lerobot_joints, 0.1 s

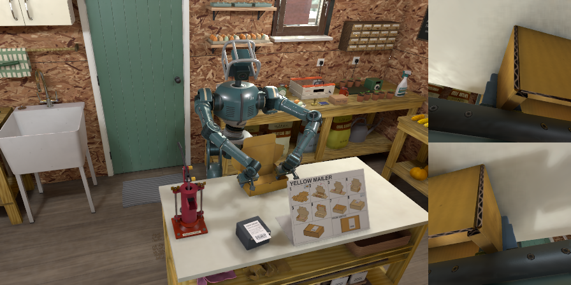R joints 84 2 -118 57 -61 84 36, 441 -37 18, -44 -9 -89, 20 -98 -1, 9. L joints 87 36 -118 84 115 -77 -129, 398 194 20, -46 -9 -88, 20 -98 -1, 10. Torso joints 459. Base. Camera 1769 -472 1090, -85 16 -50, 17 98 3
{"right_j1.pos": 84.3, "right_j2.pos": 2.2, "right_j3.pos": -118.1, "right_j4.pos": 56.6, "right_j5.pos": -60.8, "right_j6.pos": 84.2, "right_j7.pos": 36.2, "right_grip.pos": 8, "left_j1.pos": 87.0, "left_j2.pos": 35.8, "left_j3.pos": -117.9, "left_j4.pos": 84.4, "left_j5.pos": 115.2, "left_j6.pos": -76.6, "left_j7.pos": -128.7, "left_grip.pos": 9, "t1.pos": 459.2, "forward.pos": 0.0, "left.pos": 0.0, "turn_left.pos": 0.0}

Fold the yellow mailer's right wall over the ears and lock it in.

{"right_j1.pos": 82.8, "right_j2.pos": 1.0, "right_j3.pos": -118.2, "right_j4.pos": 53.0, "right_j5.pos": -59.7, "right_j6.pos": 86.8, "right_j7.pos": 34.1, "right_grip.pos": 0, "left_j1.pos": 85.3, "left_j2.pos": 34.7, "left_j3.pos": -117.9, "left_j4.pos": 82.2, "left_j5.pos": 116.4, "left_j6.pos": -77.3, "left_j7.pos": -130.1, "left_grip.pos": 8, "t1.pos": 458.0, "forward.pos": 0.0, "left.pos": -0.1, "turn_left.pos": 0.0}
